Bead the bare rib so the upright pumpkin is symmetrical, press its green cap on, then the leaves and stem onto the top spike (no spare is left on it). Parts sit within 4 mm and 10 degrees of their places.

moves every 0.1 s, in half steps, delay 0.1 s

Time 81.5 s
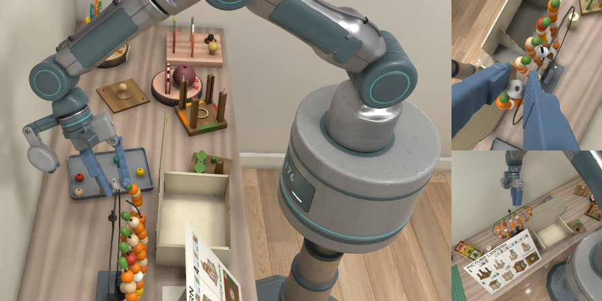C544 R468721435544583466411535472023e516612472

R514522499
R508510504
hold
hold
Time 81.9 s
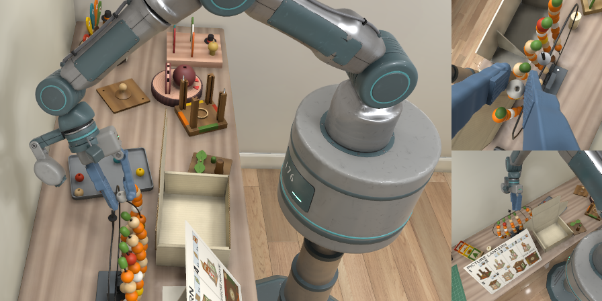C544 R471726433544583465411536474023e515613470

hold
R504502502
R506506504
R508508504
R508508504
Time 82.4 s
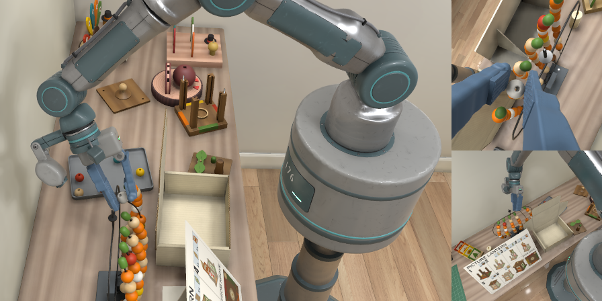C544 R471728433544583465411536474023e515613471

R508510502
R510512503
R508508502
hold
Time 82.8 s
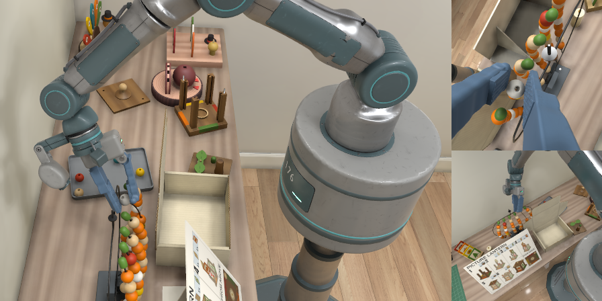C544 R472730434544583465411536474023e514614471

hold
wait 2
R502498500500500500510
R502498500500500500506
hold
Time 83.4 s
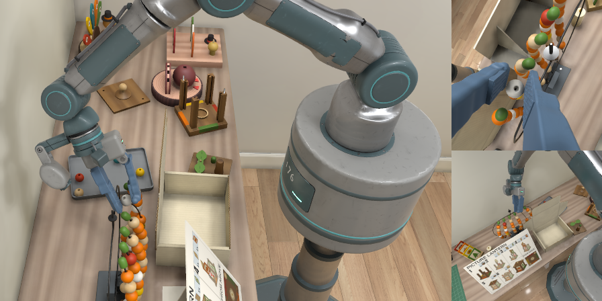C544 R473730434544582465411537473031e514614471

hold
hold
hold
hold
